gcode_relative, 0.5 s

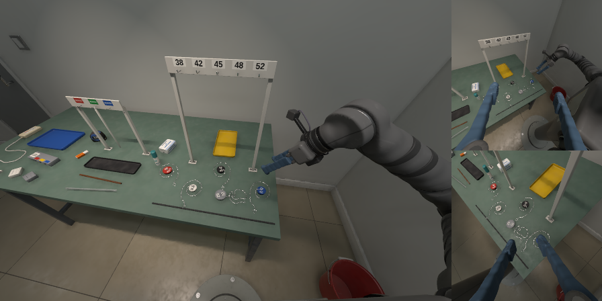R 432 -173 246, 34 39 -86, 68 -73 -7, 50. L 238 221 588, 54 -61 -58, -76 -65 -3, 124. Camera 102 -3 631, 72 -3 -69, -4 -100 0

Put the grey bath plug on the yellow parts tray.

T1 G91 G1 X21.9 Y38.5 Z-124.0 A-5.7 B3.0 C-2.9 S49.8
